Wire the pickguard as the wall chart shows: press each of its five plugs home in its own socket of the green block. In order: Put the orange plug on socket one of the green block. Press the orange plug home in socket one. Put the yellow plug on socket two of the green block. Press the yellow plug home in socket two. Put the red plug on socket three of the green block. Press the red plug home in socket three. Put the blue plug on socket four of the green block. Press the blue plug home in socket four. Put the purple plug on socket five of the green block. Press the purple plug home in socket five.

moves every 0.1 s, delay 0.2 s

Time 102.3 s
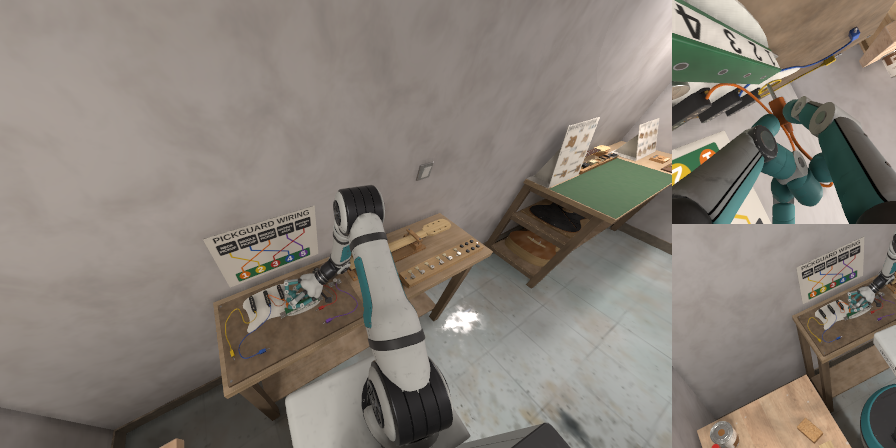C542 R454703361423552463456415472038t500528600i510499649m516521608r484522608l488498650e512576346

R502502500502498502500
R502502500
R501502499501499501500
R501503499
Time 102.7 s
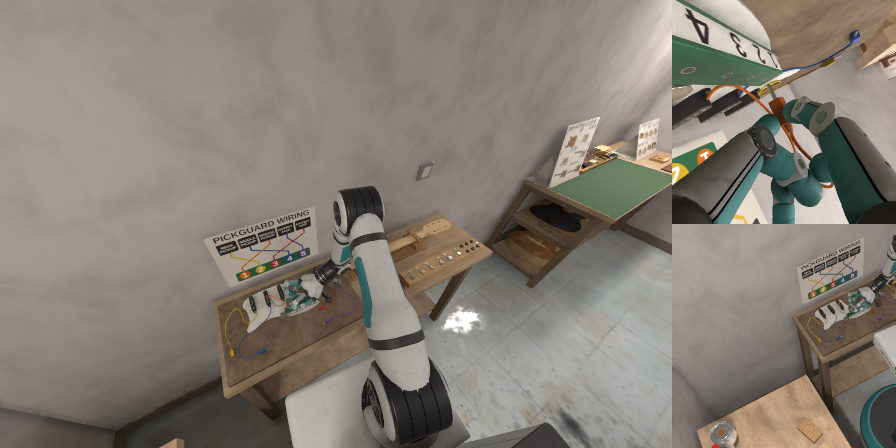C542 R455704361423551462458414470038t500528600i510499649m516521608r484522608l488498650e512577347

R501503499500500500500
R501502499
hold
hold
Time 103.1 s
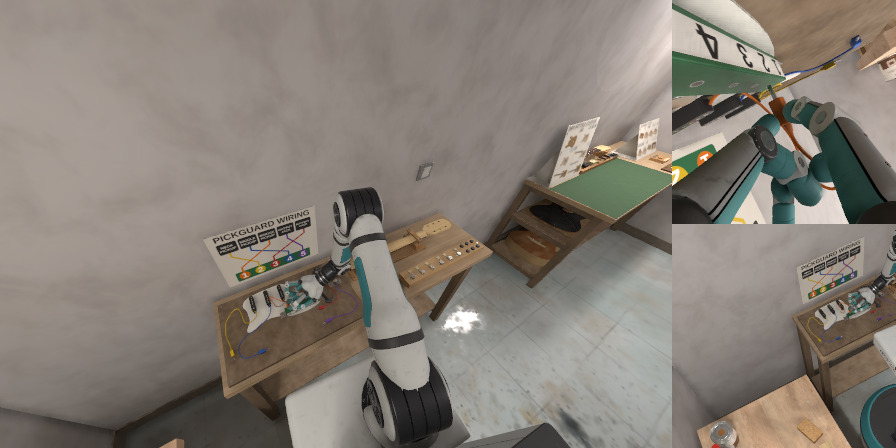C542 R455705361423551462459414469038t500528600i510499649m516521608r484522608l488498650e512578348

hold
R501500500
R501501500
R501502499
R501502499
